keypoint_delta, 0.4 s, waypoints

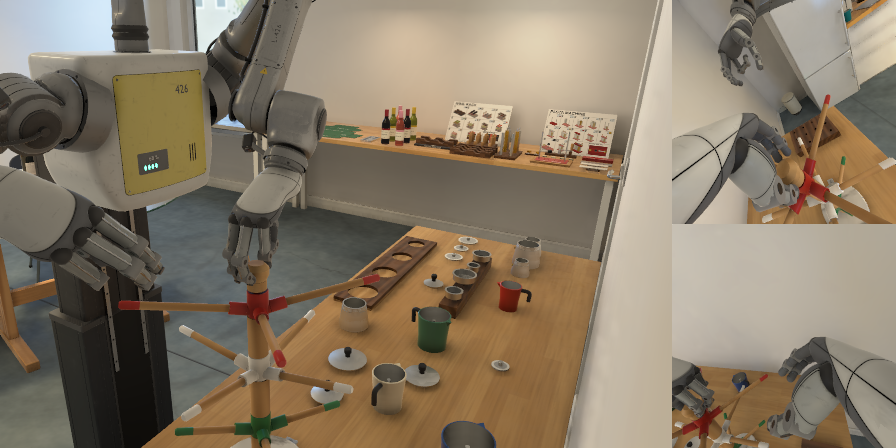R -219 235 514, 35 77 53, 83 1 -56, 58, tips 13 14 134, 26 88 136, 7 88 135, -11 43 71. L -112 331 719, -1 100 0, 39 0 92, 41, tips 14 -22 134, 26 -79 135, 6 -79 135, -11 -44 69. Base. Camera 727, 1 34 94, 100 -2 0

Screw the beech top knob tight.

R498500500497500502504500497t500500500i500500500m500500500r500500499 L498500500499499495503499504t500500500i500501500m500501500r500500503 B500500500
